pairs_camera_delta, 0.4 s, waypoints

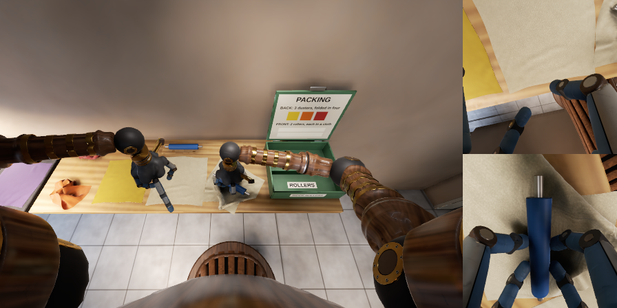R -6 150 917, 0 56 83, -97 19 -13, 47, tips 0 -35 176, 31 1 176, 1 32 176, -32 -2 176. L -305 117 770, 0 55 83, 87 -42 28, 49, tips 0 35 179, 146 0 158, 0 -34 179, -146 0 157. Base. Head 0 56. Camera 872, 0 -56 -83

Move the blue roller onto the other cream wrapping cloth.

R: position x=+2 y=+0 z=+2 rotation rx=-0.1 ry=+0.1 rz=+0.0 grip=-15 thumb thumb_x=+0 thumb_y=+11 thumb_z=-5 index index_x=-15 index_y=-7 index_z=-7 middle middle_x=-7 middle_y=-15 middle_z=-7 ring ring_x=+17 ring_y=+5 ring_z=-8 | L: position x=+0 y=+0 z=+0 grip=-1 thumb thumb_x=+0 thumb_y=-1 thumb_z=+0 index index_x=+0 index_y=+0 index_z=+0 middle middle_x=+0 middle_y=+0 middle_z=+0 ring ring_x=+0 ring_y=+0 ring_z=+0 | base forward=+0 left=+0 turn_left=+0.0
